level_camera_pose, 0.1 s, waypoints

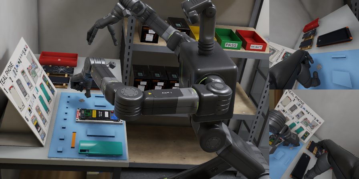R -78 633 1551, 0 100 0, -99 0 -11, 96, tips 15 -12 123, 21 106 124, 4 106 125, -13 107 122, -28 104 102. L -144 845 1435, 0 100 0, 60 0 -80, 18, tips 16 -23 106, 17 -68 107, 7 -44 74, -10 -40 66, -21 -39 59. Base. Camera 886, 5 48 87, 99 -11 0
R481658638500600500401500489096t500500500i500500500m500500500r500500500l500500500 L464711609500600500560500420018t500500500i500500500m500500500r500500500l500500500 B500500500

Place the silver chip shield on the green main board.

L462716611500600500562500421016t500499500i500502500m500500498 B499500500
